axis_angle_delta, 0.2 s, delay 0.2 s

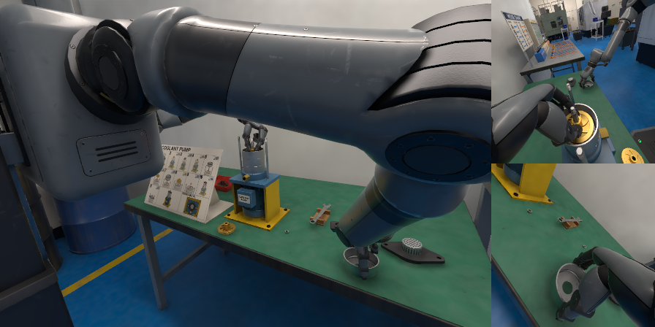R 473 -393 26, 0 0 -100, 93 36 0, 80, tips 17 0 124, 28 96 125, 6 96 125, -13 40 66. L 580 13 274, -40 -8 -91, -21 98 0, 5, tips 17 -31 123, 25 -61 125, 6 -45 64, -14 -42 57. Base. Camera -94 -499 456, 74 61 -27, 62 -78 -8

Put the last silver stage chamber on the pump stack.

right position: 0.1 0.0 0.0; gripper: 6.9; thumb: 0.1 1.1 0.1; index: 0.0 -0.4 0.1; middle: 0.0 -0.2 0.0; ring: 0.0 0.0 -0.2
left position: 0.1 0.0 0.0; gripper: 0.0; thumb: 0.3 -1.4 -0.4; index: -0.1 1.2 -0.5; middle: 0.0 0.0 0.0; ring: 0.0 0.0 0.0
base: 0.0 0.0 0.0
